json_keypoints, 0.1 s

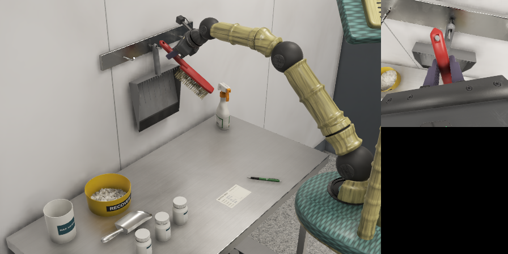R 830 0 480, 79 6 -61, 27 -92 27, 22. Camera -372 1250 1181, 57 -64 -51, -75 -66 -1
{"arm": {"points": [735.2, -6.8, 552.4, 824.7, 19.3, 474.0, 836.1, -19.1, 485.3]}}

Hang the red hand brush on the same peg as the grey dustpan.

{"arm": {"points": [734.6, -8.4, 553.4, 826.7, 7.5, 477.5, 832.2, -10.9, 483.0]}}
